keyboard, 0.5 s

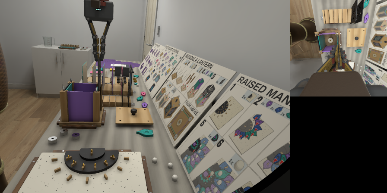R -156 106 683, 1 100 0, 99 -1 14, 2. Base. Camera 359, 3 34 94, 100 -9 0

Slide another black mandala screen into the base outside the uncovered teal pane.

> a1 f15 x2
